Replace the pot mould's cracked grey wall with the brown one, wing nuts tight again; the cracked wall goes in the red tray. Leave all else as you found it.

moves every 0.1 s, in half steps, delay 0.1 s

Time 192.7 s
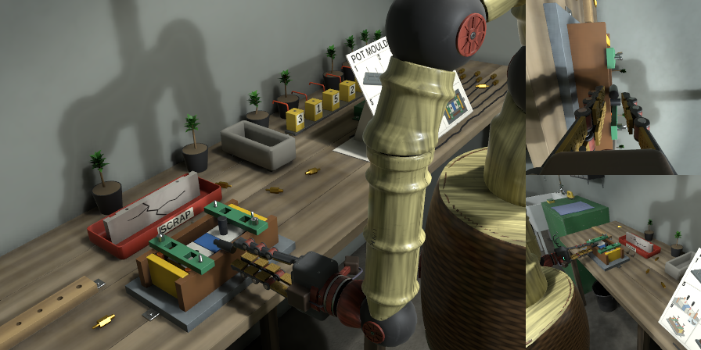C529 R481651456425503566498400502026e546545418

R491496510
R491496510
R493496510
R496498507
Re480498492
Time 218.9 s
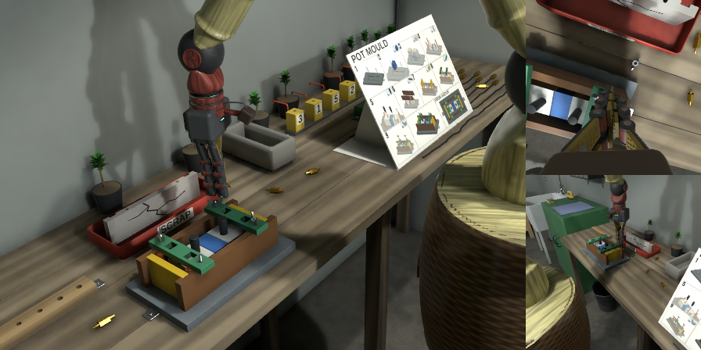C529 R471642499500600500536500593000e536493476

R532498466
R507498456
R481498454
R466498460
R452496479
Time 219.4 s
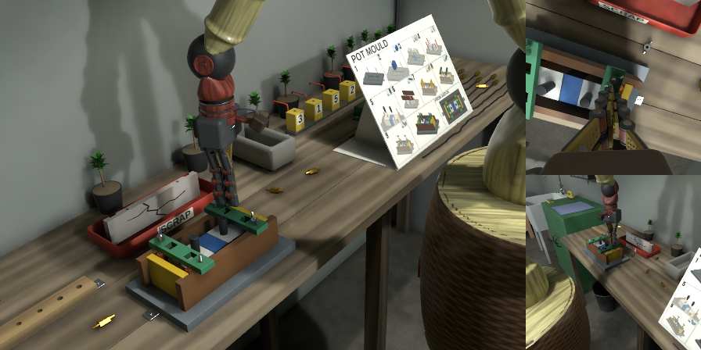C529 R471642489500600500536500593000e536493471

R448496498
R452496519
R463494530499500502526
R485482527
R510470516
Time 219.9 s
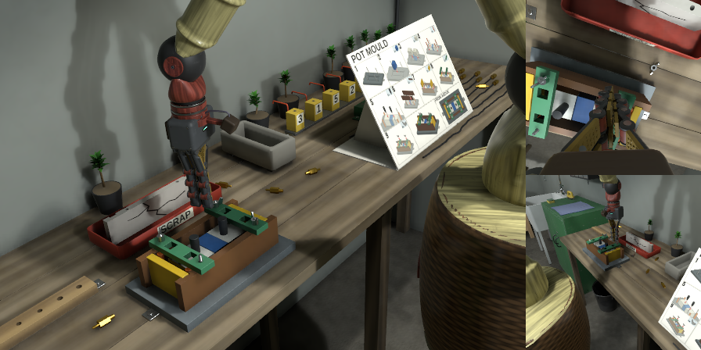C529 R461641493500600500536500593000e531496473

R532472510
R541486509
R529498507
hold
hold
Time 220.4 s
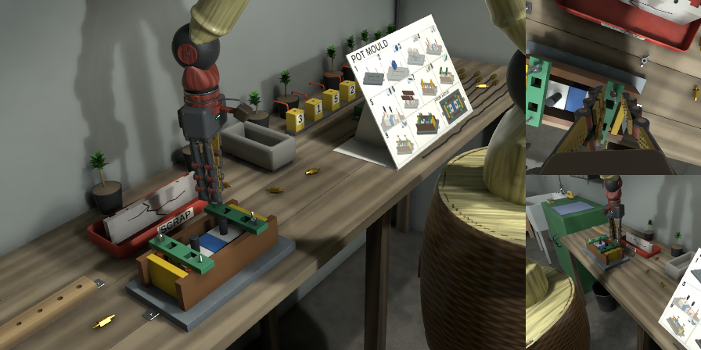C529 R466639494500600500536500593026e536493473

hold
R504506501
R506516502
R504522501
R502520501
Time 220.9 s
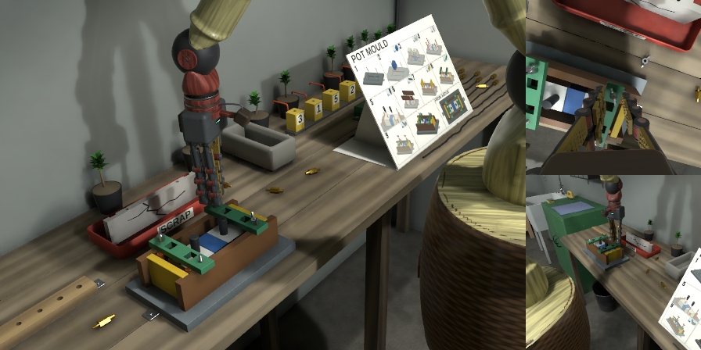C529 R467642494500600500536500593026e534494474

R502510501
hold
hold
R504496501500500500474
hold
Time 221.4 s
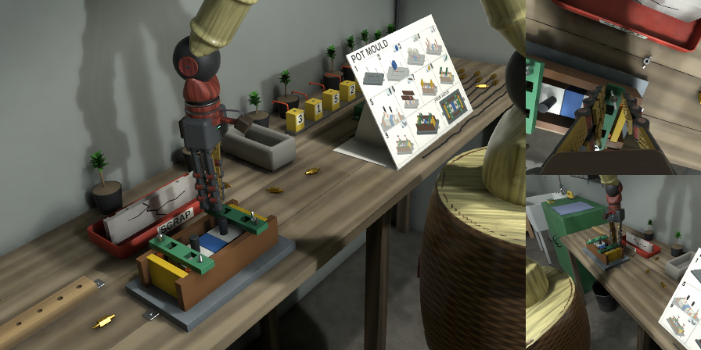C529 R467644494500600500536500593026e533495474

hold
hold
hold
hold
hold
hold
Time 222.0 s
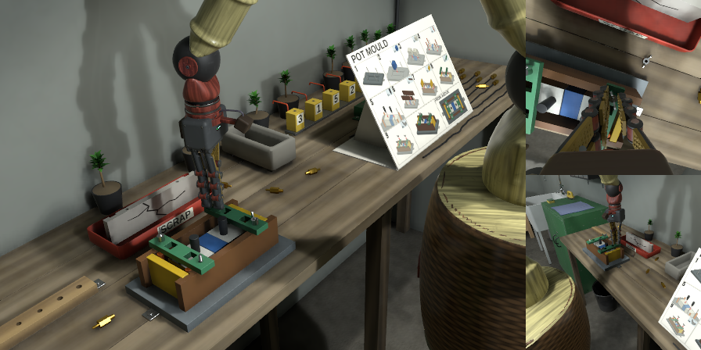C529 R467644494500600500536500593012e533495474

hold
hold
R502496501499522502500
R502496501499558502500
R502496501500586500500
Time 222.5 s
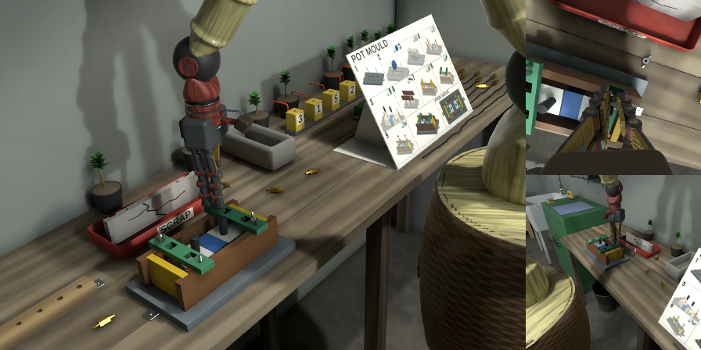C529 R467644494500600500552500586011e533495474

R500496500500596500500
R502496501499598502500
R502496501499598502500
R502496501499598502500
R503496499500598500500
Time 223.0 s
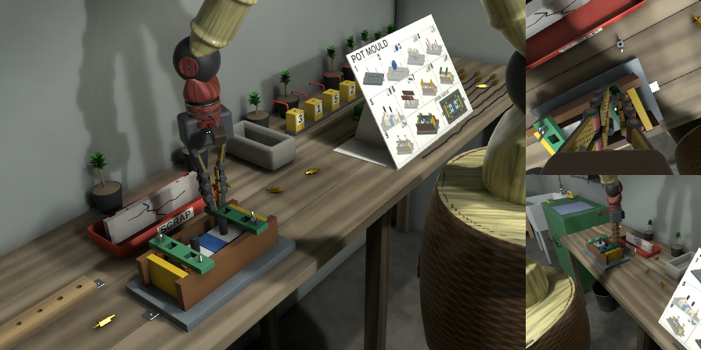C529 R467644494500600501599500517011e533496474

R502496501499580502500
R502496501499544502500
hold
hold
R504496501499504502514
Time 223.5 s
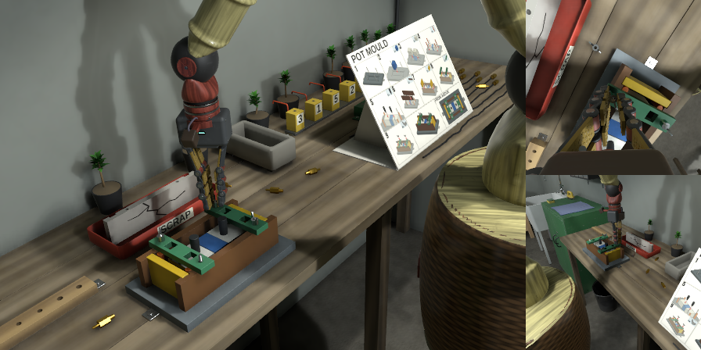C529 R467644494501600501598499482011e533496474

hold
hold
hold
hold
hold
hold
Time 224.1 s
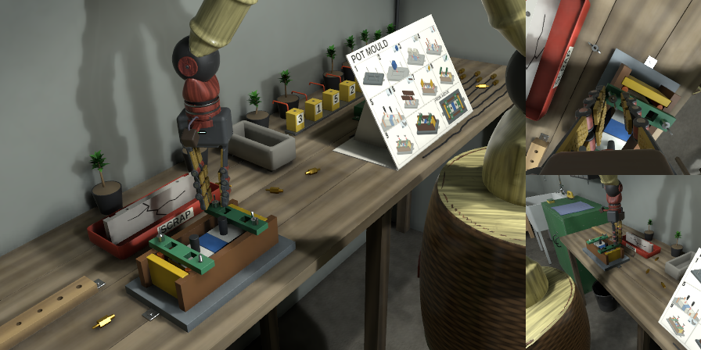C529 R467644494500600500598500481025e533496474

hold
R502474501
R501454504499494502500
R496452526499464502500
R494470553500430500500
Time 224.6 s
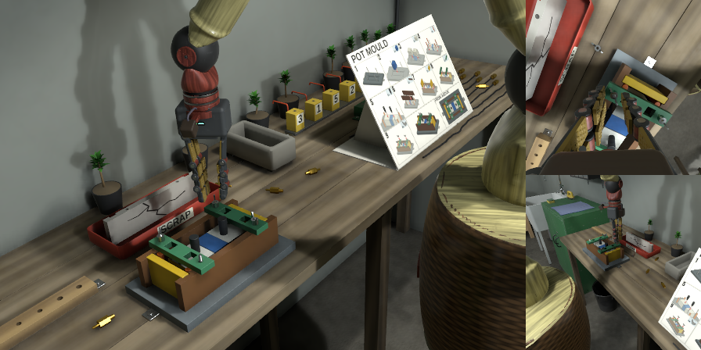C529 R466637496499600500600501491025e537493474

R488484572501408498500
R484496577500402500500
R487514574500402500500
R490534566500410500500
R495560542500440500500
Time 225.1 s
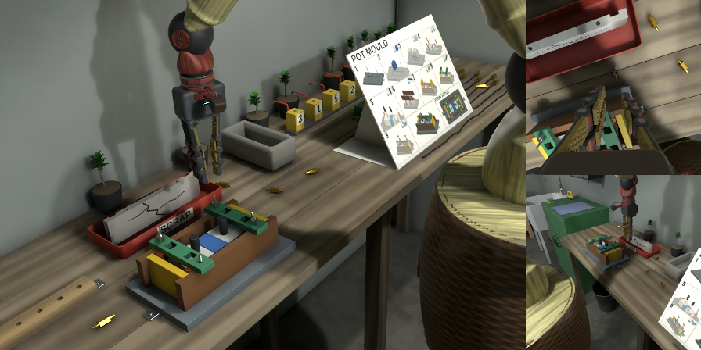C529 R463639514500600499574500567025e533498483

R498576518502474501500
R503574503
R503554499
R503528497
R503508499
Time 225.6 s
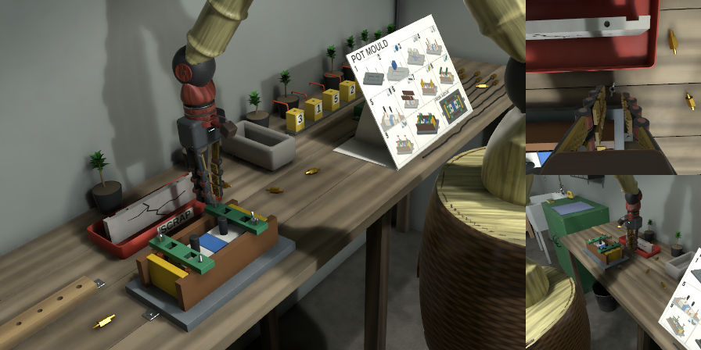C529 R462655517500600500566500575025e526507487

hold
hold
R502514501500522500500
R500530500500542500500
R503538499500538500500
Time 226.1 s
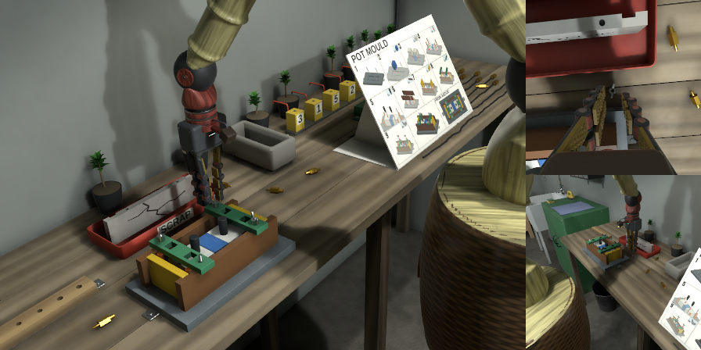C529 R462659516500600500576500565025e524510488

R500532500499522502500
R503530499
R502526501500502500474
R502514501
hold
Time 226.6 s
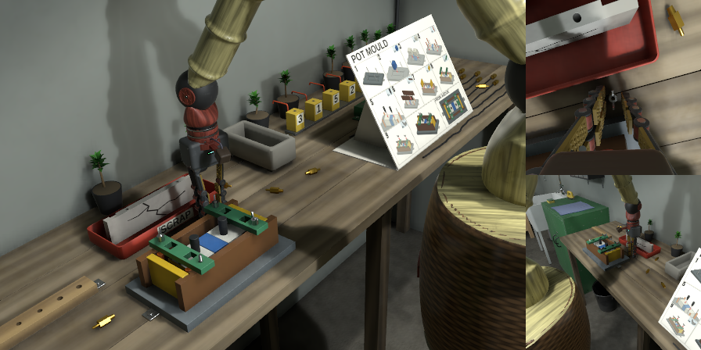C529 R462666517500600500582500557025e521515489

hold
hold
hold
R502498501
hold
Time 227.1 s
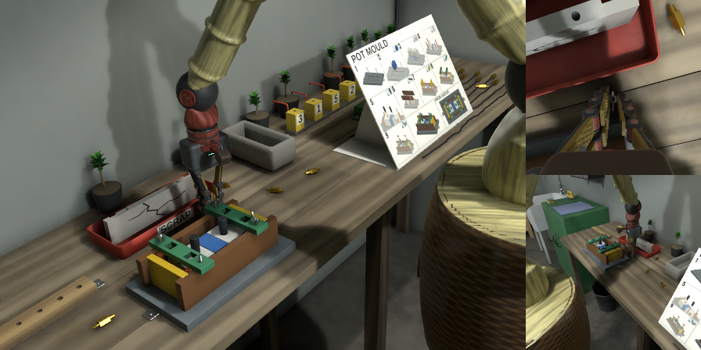C529 R462666517500600500582500557011e521515489

hold
hold
R502470501
R502438501
R502406501
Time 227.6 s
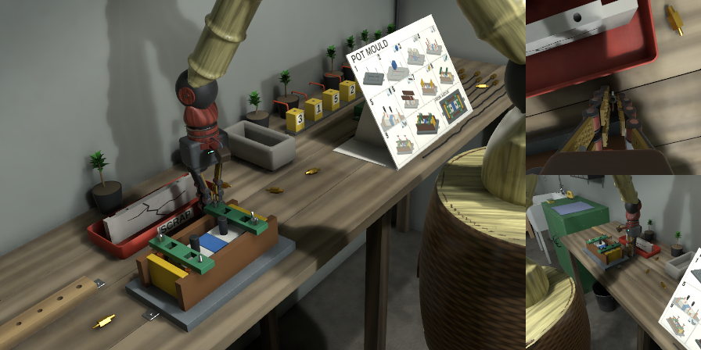C529 R462659517500600500582500557011e524511488

R504392499
R502384494
R501392484500498500500
R502426448500494500500
R502462413498490499500
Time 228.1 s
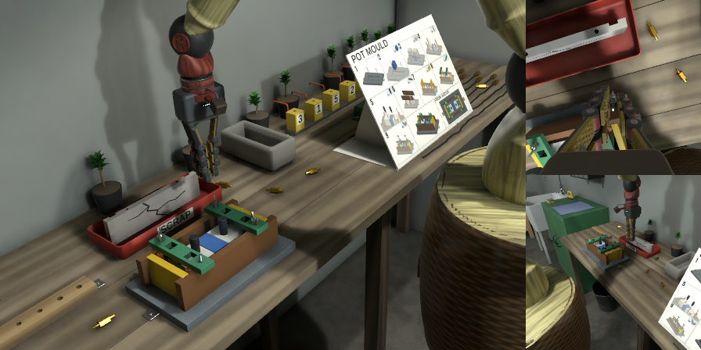C529 R462635510499600500581500559011e535496481

R505488390499488497500
R504494386500488500500
R506496387500488500500
R506496387498488499500
R506496389498488499500
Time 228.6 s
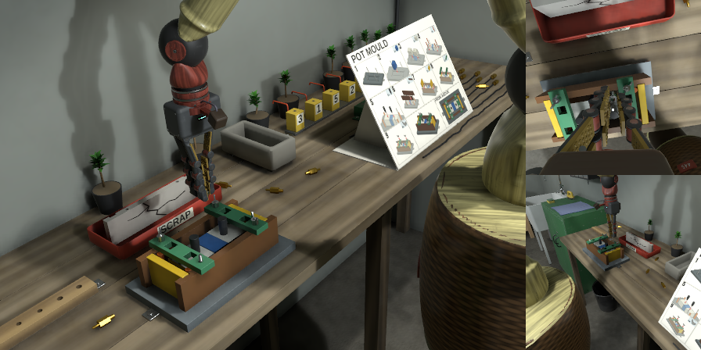C529 R463635483500600501575499567011e536492467

R506498389498488499500
R506496389497488501500
R506498393497488501500
R505502409497490501500
R505510432498492499500
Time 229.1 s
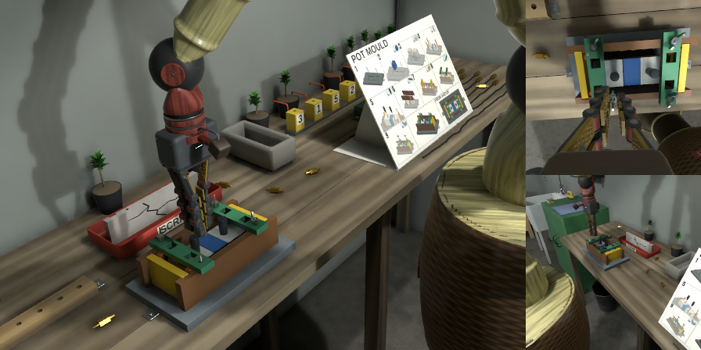C529 R464635455500600501567499574011e537490454

R503514465
R501512490
R502506501
R503502503
R504500501
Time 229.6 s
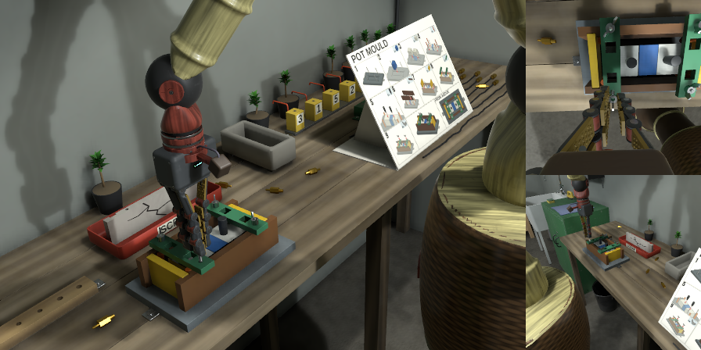C529 R464638451500600500566500575011e535492452

hold
hold
hold
R499504502
R497510503
R499512504
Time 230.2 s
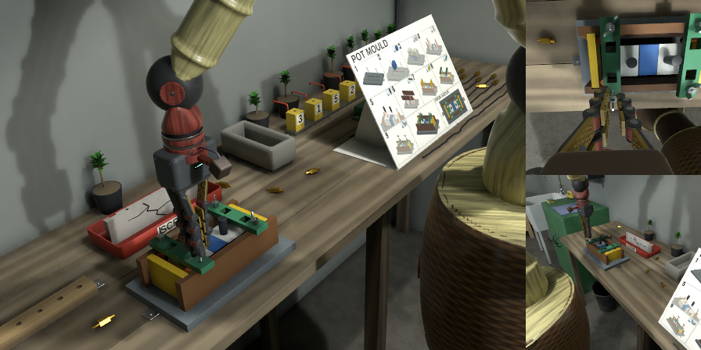C529 R463640451500600500566500575011e534493452

R501510503
R504508501
R504510501
R502512501
hold
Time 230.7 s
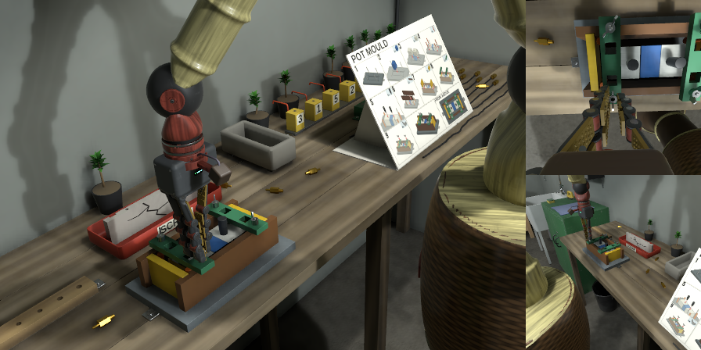C529 R463643451500600500566499575011e532495452

hold
R502498501
R502500501499506502500
R502502501499544502500
R502502501499588502500
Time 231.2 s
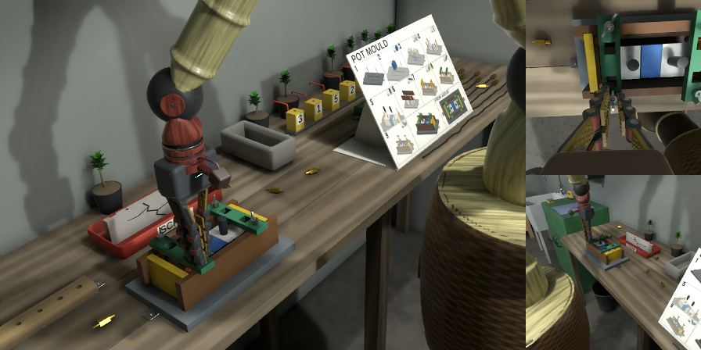C529 R463643451500600500579500561011e532495452

R502502501500612500500
R501502503500608500511
R501502503499570502500
R501502503499530502500
hold
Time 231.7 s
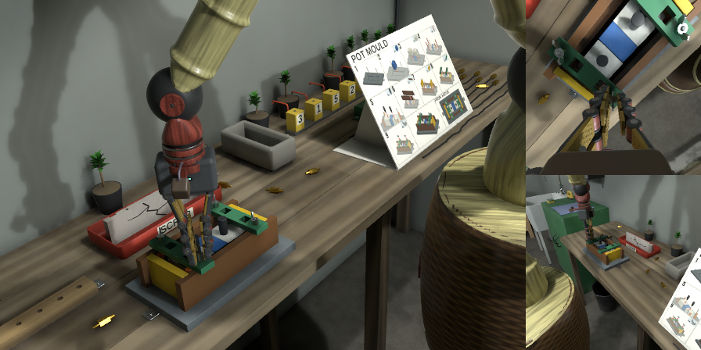C529 R463643451500600500600500504015e532495452

hold
hold
R504490499
R503474499500498500500
R500460500500488500478
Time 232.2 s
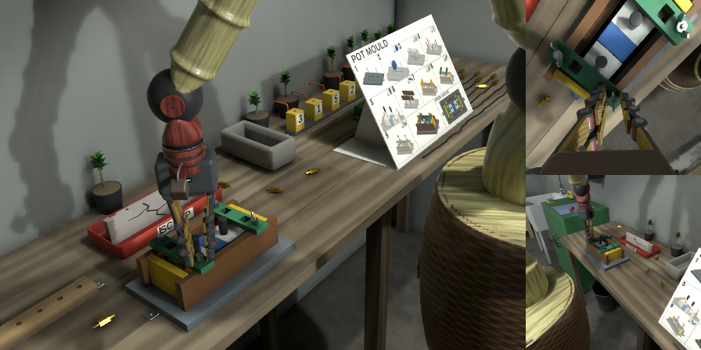C529 R463641451500600500600500504022e533495452

R491464503500454500500
R484482505500418500500
R477494505500400500500
R477498505500396500500
R477498505500394500500
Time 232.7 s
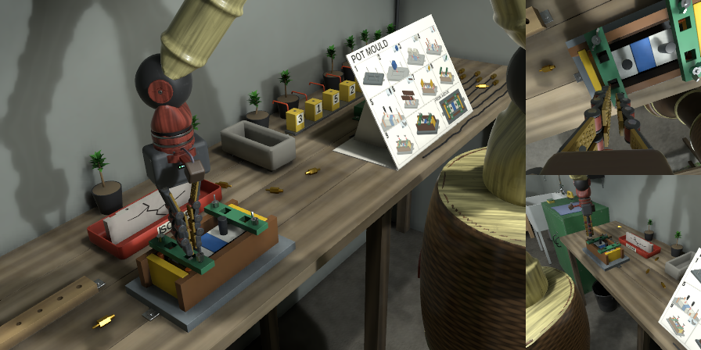C529 R458638452500600500576500565000e533494452

R482504505500400500500
R488516505500434500500
R498526506499472502500
R510520522499492502500
R520506538
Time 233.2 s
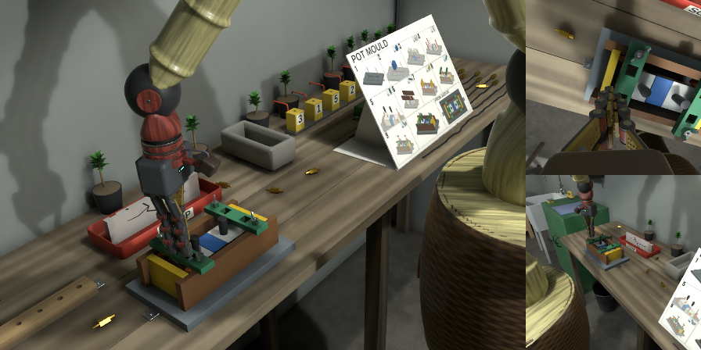C529 R456643455500600500535500594000e529498453

R534494532
R551496512
R557496491
R560498481
R551496472
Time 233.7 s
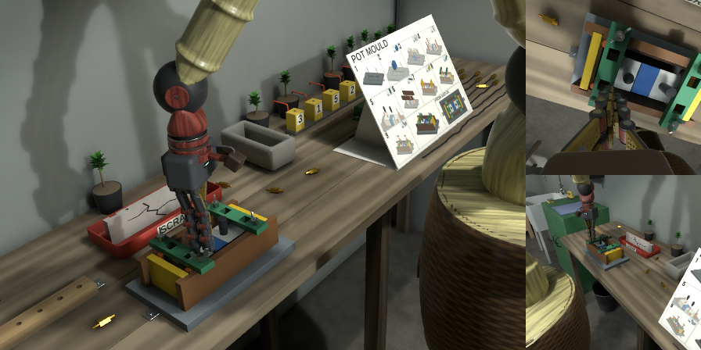C529 R468642455499600500536500593000e535493454

R537498468
R513498460
R488498457
R466498460
R450496474
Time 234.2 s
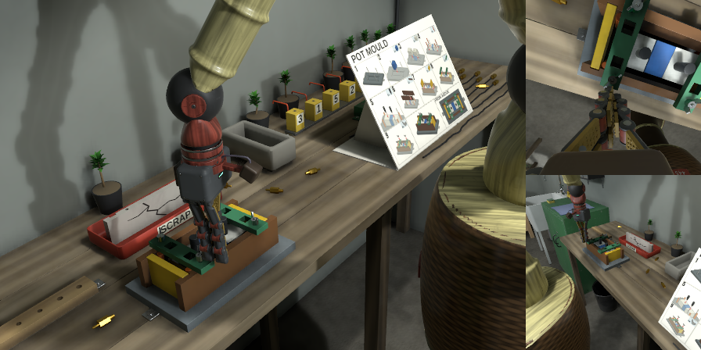C529 R468643446500600500536500593000e536493449

R447494496
R449496515
R460496534
R470496547
R491496554
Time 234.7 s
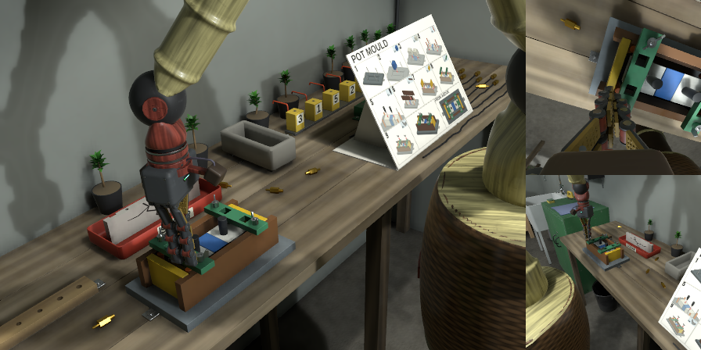C529 R456643450500600500536500593000e529498452

R509496553
R530496537
R547496517
R558496497
R560496483
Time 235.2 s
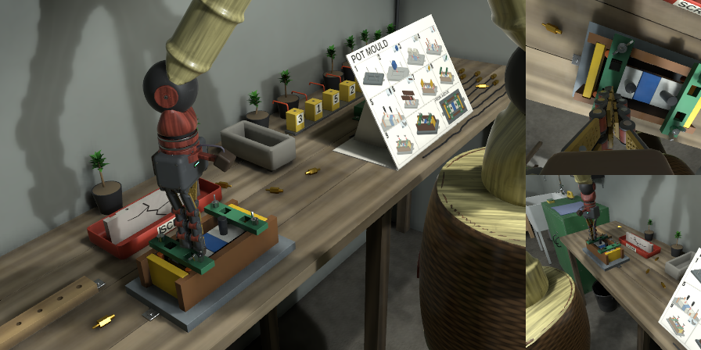C529 R465643457500600500536500593000e534495455

R556498474
R543496470
R520498462
R497498455
R493498468
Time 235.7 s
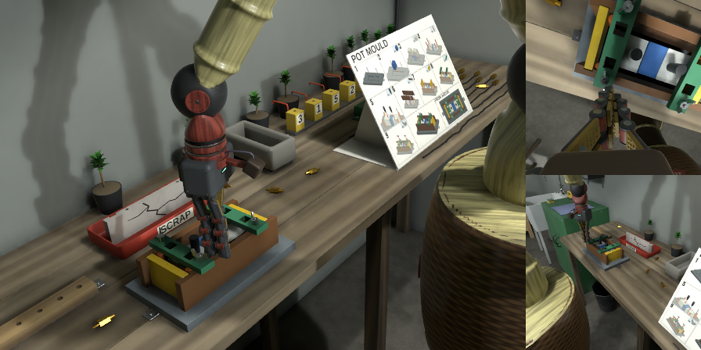C529 R470643448500600500536500593000e537492451

Re480502492
R502496501
hold
R500496500
R482496492
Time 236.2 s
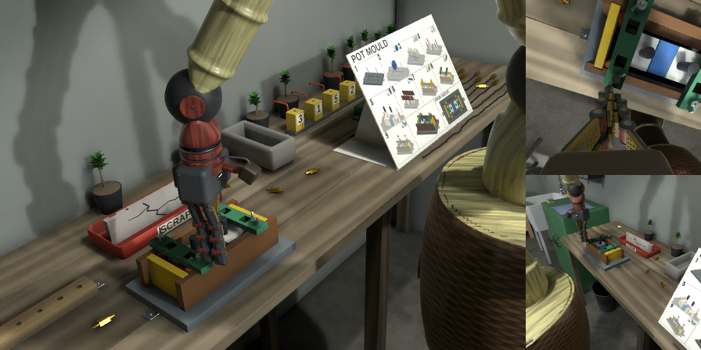C529 R470643447500600500536500593000e536492450

R461496484
R446496491
R445498508
R457498530
R467494544
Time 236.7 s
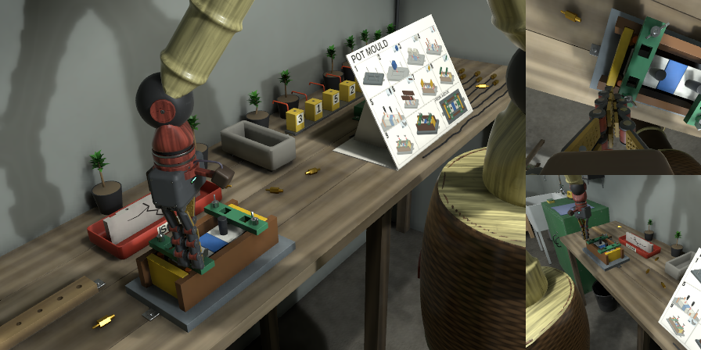C529 R458643447500600500536500593000e530497450

R488496553
R505496552
R525496539
R543496524
R555498505
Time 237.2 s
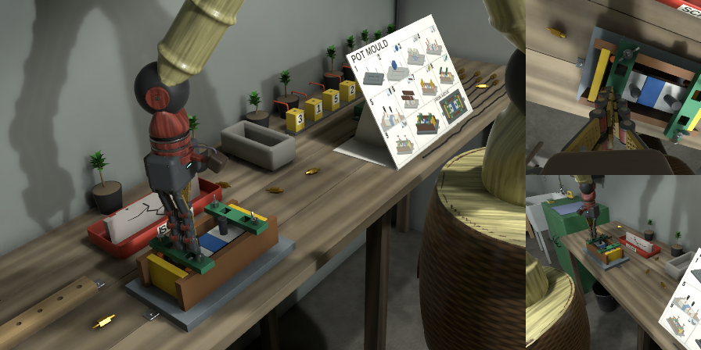C529 R461642458499600500536501593000e531496455

R558496489
R558498476
R547496471
R525496462
R502498454
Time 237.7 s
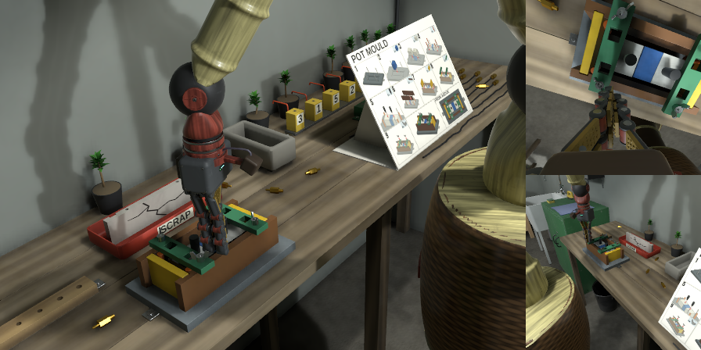C529 R471642450499600500536500593000e537491452

R476498457
R458496466
R447496488
R448496507
R458498527
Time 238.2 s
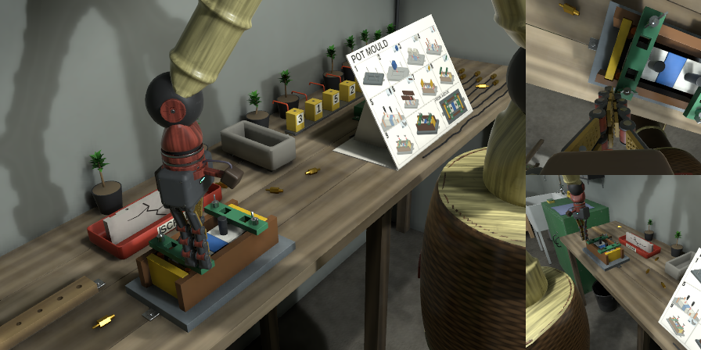C529 R460643446500600500536500593000e532496449

R465496537
R481496548
R496494551
R519492546
R538490531
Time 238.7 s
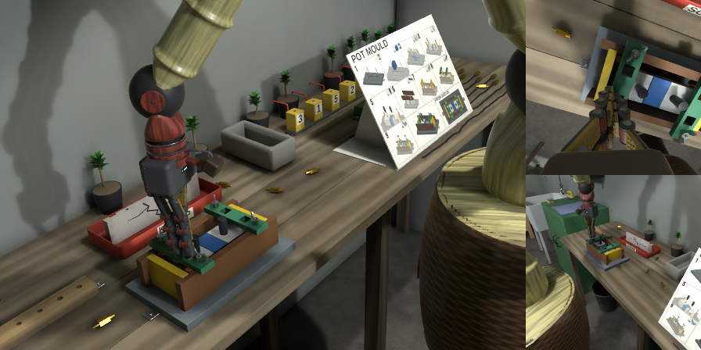C529 R457642456500600499536501593000e530497455

R551496510
R555500490
R559504479
R552498474
R532496466
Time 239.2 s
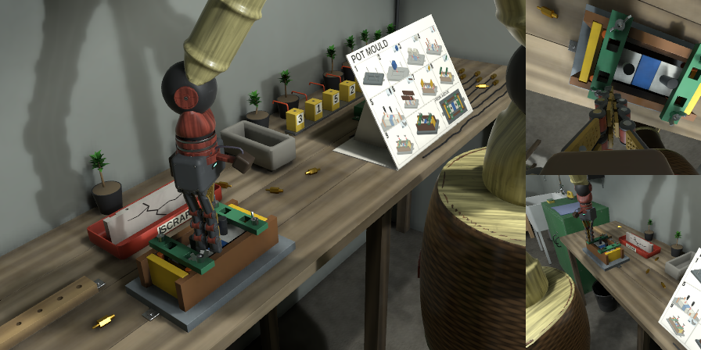C529 R470642454499600500536500593000e537492454

R510498455
R483498455
R466498462
R450496480
R448496500
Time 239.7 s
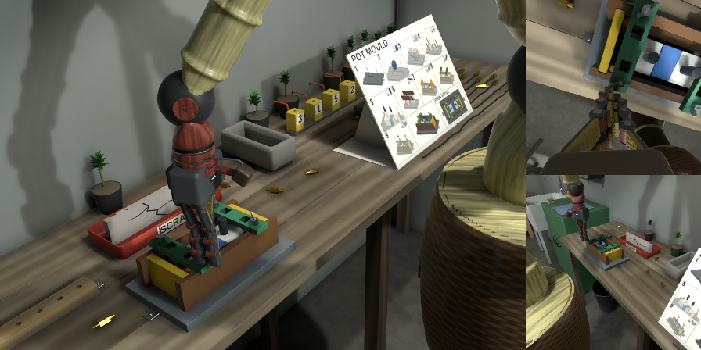C529 R465643445500600500536500593000e534494449

R452496520
R463492530499500502526
R486482525
R512470514
R532472510
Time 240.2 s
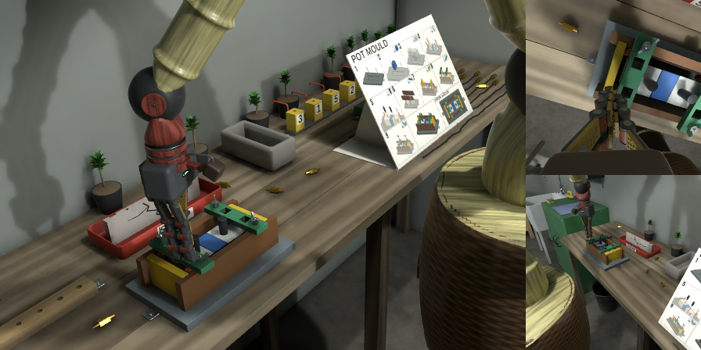C529 R458639450500600500536500593005e532495451

R541486509
R529498507
hold
hold
hold
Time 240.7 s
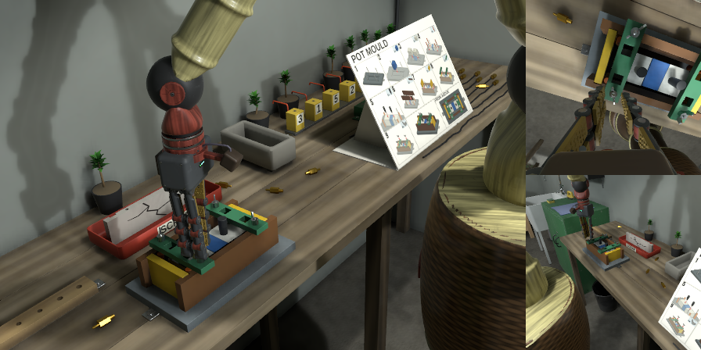C529 R463639451500600500536500593026e535493452

R502506501
R504516501
R503522503
R501518503
R502510501
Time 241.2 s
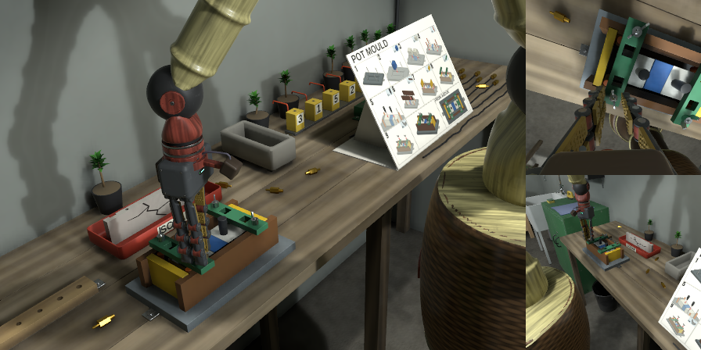C529 R463644451500600500536500593026e533495452

R504502501
R504496501
R504496501500500500474
hold
hold
hold
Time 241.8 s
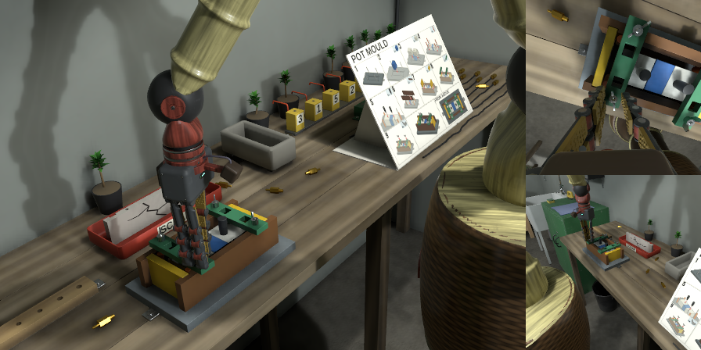C529 R463644451500600500536500593026e532496452

hold
hold
hold
hold
hold
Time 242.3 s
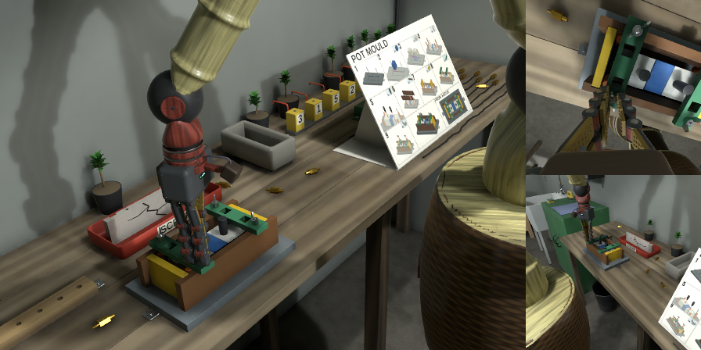C529 R463644451500600500536500593011e532496452

hold
R502496501500508500500
R502496501500540500500
R502496501500574500500
R502496501499594502500
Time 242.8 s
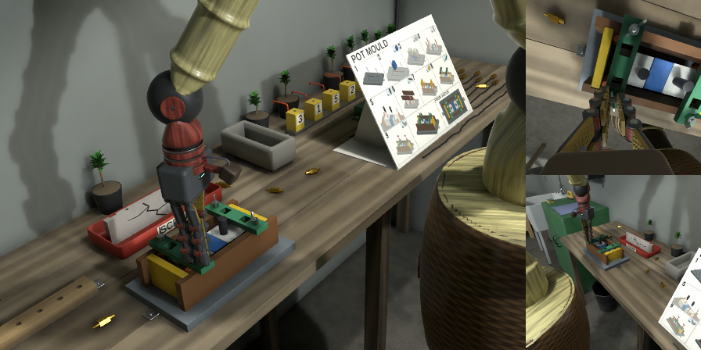C529 R463644451500600500552499585011e532496452

R502496501499598502500
R502496501499598502500
R502496501500598500500
R500496500500598500500
R500496500499594502500
